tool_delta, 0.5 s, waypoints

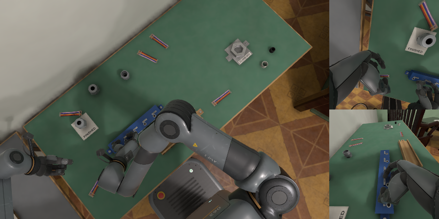R -177 1026 67, -40 78 47, 89 20 41, 15, tips 17 24 107, 26 68 109, 6 44 74, -13 40 67. L -354 956 -31, 90 44 -2, 44 -88 18, 16, tips 17 -24 107, 26 -68 109, 6 -44 75, -13 -41 66. Camera 1057, -1 98 18, 100 1 0

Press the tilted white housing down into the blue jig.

R497496509503499503501t500500500i500500500m500500500r500500500 L500500500500500500501t500500500i500500499m500500499r500500500
